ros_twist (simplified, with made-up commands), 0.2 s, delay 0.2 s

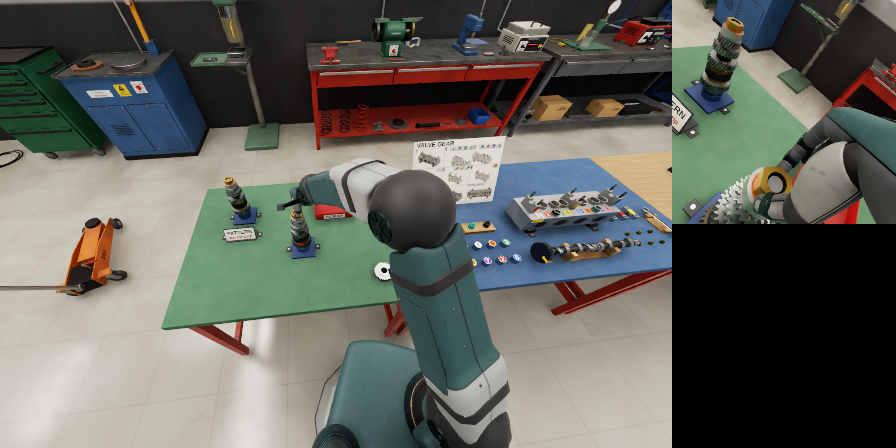R 474 490 233, -9 13 -99, 81 58 0, 15, tips 19 25 125, 15 66 125, 7 45 62. Base. Camera 12 197 841, 59 19 -79, 30 -95 0

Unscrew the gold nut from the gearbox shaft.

twist: {linear: {x: -0.004, y: -0.001, z: -0.004}, angular: {x: -0.26, y: -0.28, z: 0.55}}
gripper: {position: 0.000}
thumb: {thumb_x: 0.000, thumb_y: 0.000, thumb_z: 0.000}
index: {index_x: 0.000, index_y: 0.000, index_z: 0.000}
middle: {middle_x: 0.000, middle_y: 0.000, middle_z: 0.000}
cmd_vel: {linear: {x: 0.000, y: 0.000}, angular: {z: 0.00}}
